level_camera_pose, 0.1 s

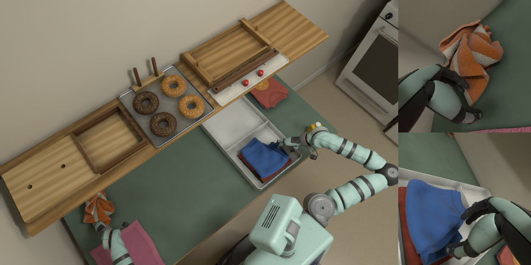R 408 1332 579, -5 100 1, -95 -5 31, 49, tips 13 8 104, 18 70 105, 3 71 105. L -443 1450 228, -5 100 3, 85 5 -53, 42, tips 13 -12 104, 18 -66 105, 3 -67 105. Base. Camera 1473, -1 89 45, 100 1 0
R602833395495600501405495531049t500500500i500500500m500500500 L389863307495600503585505447042t500500500i500500500m500500500 B500500500

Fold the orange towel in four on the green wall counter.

R602833395495600501405495531050 L389863307495600503585506447042t500501500
